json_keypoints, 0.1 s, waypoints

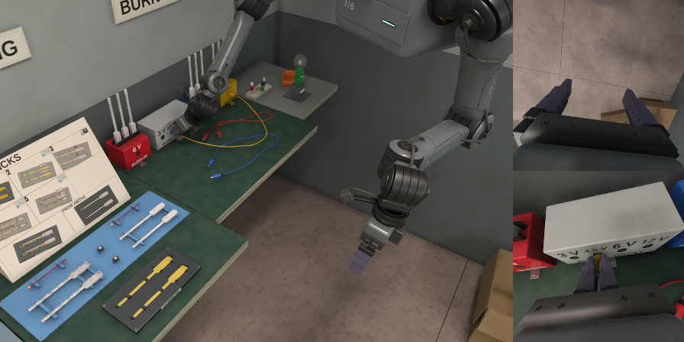R 397 -527 853, 31 -62 -72, -89 -45 0, 11. L 259 302 988, 9 -13 -99, -89 -46 -2, 94. Base. Camera 778 721 1719, -38 -67 -63, -88 48 2
{"right": {"points": [360.1, -452.6, 939.4, 411.1, -519.9, 852.7, 383.6, -533.8, 852.8]}, "left": {"points": [247.7, 317.3, 1106.2, 207.8, 276.0, 986.4, 309.2, 328.0, 989.0]}, "base": [0.0, 0.0, 0.000]}

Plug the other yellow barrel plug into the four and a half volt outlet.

{"right": {"points": [366.8, -465.8, 941.0, 413.7, -537.9, 856.7, 395.8, -546.8, 856.8]}, "left": {"points": [249.8, 314.5, 1106.4, 210.2, 272.9, 986.6, 311.6, 324.9, 989.2]}}
